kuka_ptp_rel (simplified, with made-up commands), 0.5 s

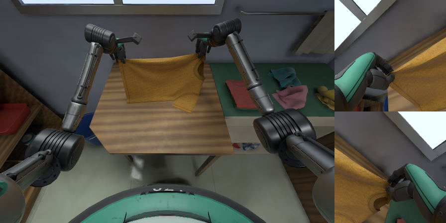R joints 49 15 -25 76 19 -67 13, 683 -152 992, 18 2 -98, 97 13 18, 0, tips 16 45 121, 21 60 125, 4 59 125, -13 55 122, -27 56 109. L joints 39 13 -17 90 4 -78 24, 638 201 992, 18 3 -98, -97 -14 -18, 0, tips 16 -45 121, 19 -60 125, 4 -58 125, -12 -54 122, -28 -56 109. Torso joints 315. Base. Head 0 52. Camera 100 0 1361, 57 0 -82, 0 -100 0

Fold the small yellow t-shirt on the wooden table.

R: PTP_REL {A1 4.19, A2 -0.88, A3 0.75, A4 0.16, A5 -2.30, A6 -0.98, A7 1.94}
L: PTP_REL {A1 6.43, A2 -0.44, A3 0.59, A4 -3.19, A5 1.86, A6 1.87, A7 -3.11}
L: SET_middle({middle_x 0.1, middle_y 1.4, middle_z 0.0})
